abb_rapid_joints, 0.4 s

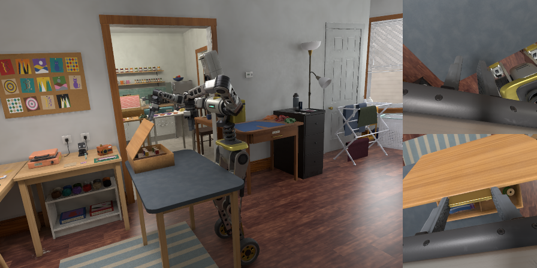R joints 102 59 -83 100 -96 88 -141, 515 -294 1159, 39 2 -92, 3 -100 0, 70. L joints 135 42 -118 126 119 -76 29, 326 144 1121, 0 0 -100, -68 -74 0, 26. Torso joints 479. Base. Camera 817 1611 1416, -35 -91 -21, -93 37 -7
T_ROB_R: MoveAbsJ [101.8,59.3,-83.1,99.8,-95.5,87.5,-141.5], vmax, fine, tool0;
T_ROB_R: g_MoveTo 69.8;
T_ROB_L: MoveAbsJ [134.6,42.1,-117.9,125.9,118.9,-75.9,29.5], vmax, fine, tool0;
T_ROB_L: g_MoveTo 25.6;
Set_torso [478.9];
Set_base [0.0,0.0,0.0];

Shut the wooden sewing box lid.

T_ROB_R: MoveAbsJ [101.5,60.0,-83.1,101.3,-95.7,87.4,-140.5], vmax, fine, tool0;
T_ROB_R: g_MoveTo 62.8;
T_ROB_L: MoveAbsJ [134.6,42.2,-117.9,126.0,118.9,-75.9,29.4], vmax, fine, tool0;
Set_base [0.1,0.0,0.0];
